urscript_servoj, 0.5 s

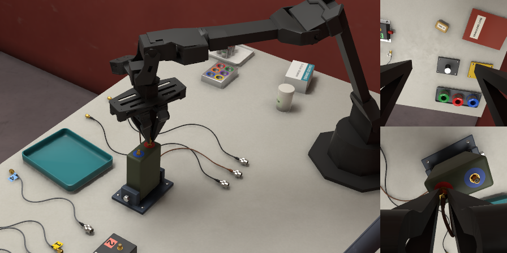R joints 43 28 67 -1 87 69, 420 -143 956, -1 -3 -100, 45 89 -3, 7. L joints -2 -1 77 4 106 -2, 397 470 1119, -3 -7 -100, 1 100 -7, 66. Camera -73 715 1734, 34 -72 -60, -88 -47 6
servoj([0.7453, 0.4840, 1.1729, -0.0175, 1.5107, 1.2122]) # right
rq_move(226) # right
servoj([-0.0383, -0.0216, 1.3475, 0.0678, 1.8522, -0.0328]) # left
rq_move(0) # left

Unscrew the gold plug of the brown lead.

servoj([0.7452, 0.4824, 1.1753, -0.0107, 1.5027, 0.0916]) # right
rq_move(255) # right
